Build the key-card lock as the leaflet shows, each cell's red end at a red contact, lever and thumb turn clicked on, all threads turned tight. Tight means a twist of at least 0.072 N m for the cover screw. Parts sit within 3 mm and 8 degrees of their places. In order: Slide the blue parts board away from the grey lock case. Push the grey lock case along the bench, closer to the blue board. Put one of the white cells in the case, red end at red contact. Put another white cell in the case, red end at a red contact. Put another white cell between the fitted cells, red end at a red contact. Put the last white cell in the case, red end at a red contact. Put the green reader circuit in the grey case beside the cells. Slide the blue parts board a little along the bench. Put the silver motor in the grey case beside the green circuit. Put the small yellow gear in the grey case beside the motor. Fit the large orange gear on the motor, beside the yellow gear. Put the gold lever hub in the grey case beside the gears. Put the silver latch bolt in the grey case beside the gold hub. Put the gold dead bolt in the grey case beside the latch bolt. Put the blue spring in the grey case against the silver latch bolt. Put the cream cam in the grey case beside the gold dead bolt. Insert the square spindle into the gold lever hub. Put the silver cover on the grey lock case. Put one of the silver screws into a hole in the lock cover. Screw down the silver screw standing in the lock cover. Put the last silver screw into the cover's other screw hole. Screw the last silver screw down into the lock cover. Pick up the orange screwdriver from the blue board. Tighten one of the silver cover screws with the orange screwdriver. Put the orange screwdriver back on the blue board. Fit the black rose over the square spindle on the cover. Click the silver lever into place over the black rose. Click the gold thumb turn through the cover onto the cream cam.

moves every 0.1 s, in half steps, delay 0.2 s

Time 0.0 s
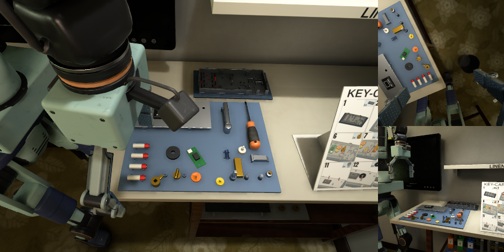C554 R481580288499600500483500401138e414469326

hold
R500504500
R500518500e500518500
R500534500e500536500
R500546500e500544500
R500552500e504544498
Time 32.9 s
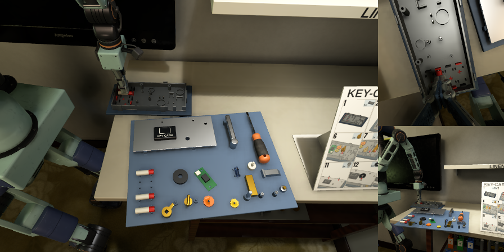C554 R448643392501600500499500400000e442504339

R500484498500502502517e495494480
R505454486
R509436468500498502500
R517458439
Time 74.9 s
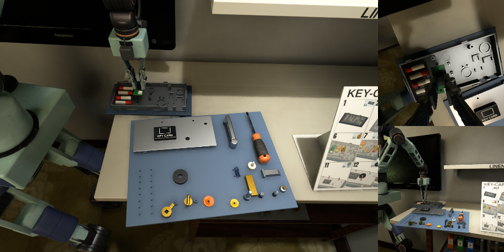C554 R463633389501600498600498496015e452510319

hold
R500500498
hold
hold
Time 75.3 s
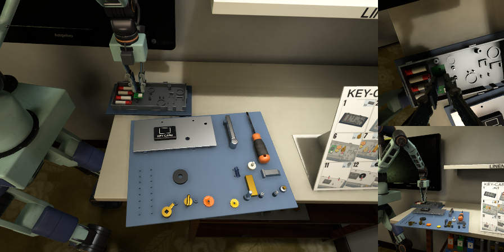C554 R462638390502600498600498499015e455513323

hold
R500512498
R500522496
R500516496
R500506498
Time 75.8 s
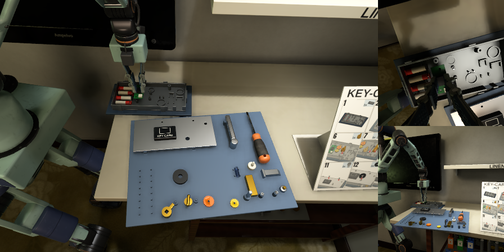C554 R462639389502600498600498499015e456513323

R500506500
R500508500
hold
hold
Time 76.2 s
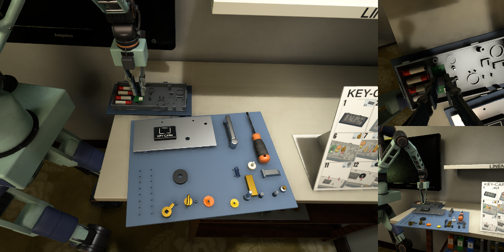C554 R462641389502600498600498499015e457514324

R500500500
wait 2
R500504500
R500506500
R500504500
R500502500
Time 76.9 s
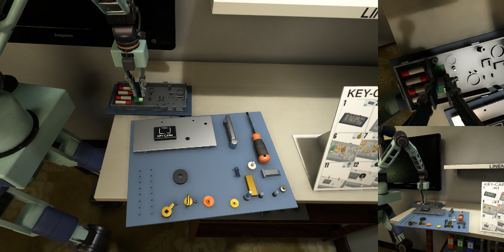C554 R462642389502600498600498499015e457514324

hold
hold
R500500500500500502510
R500500500500500502506
hold
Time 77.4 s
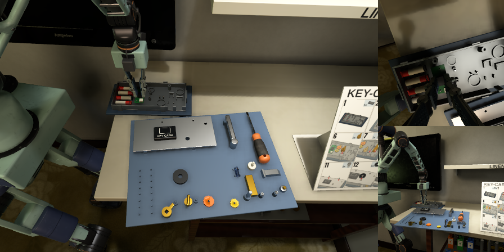C554 R462643389502600499600498499015e457515324

hold
hold
hold
R502468500e489488482
R508442496502504498540e473476469
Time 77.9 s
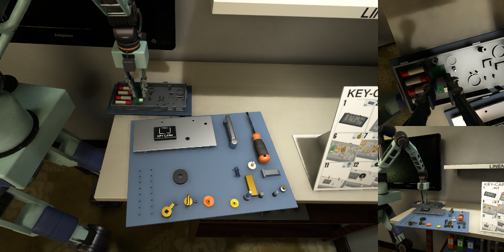C554 R462643389501600498600499499022e458515324

R531452485502512498540
R557478474502522500540
R586496463504534502540
R606500454506542500540
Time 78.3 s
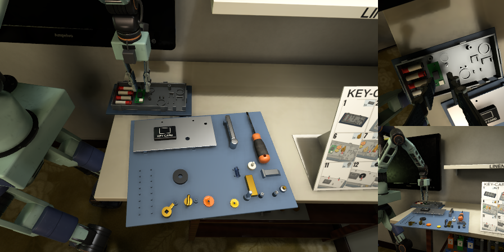C554 R467634387502600500600498492037e454512319

R614500449506544498540e512520458
R614500449504544498540e515522465
R616502449504546496540e515522475
R616502449504546496531e515522479
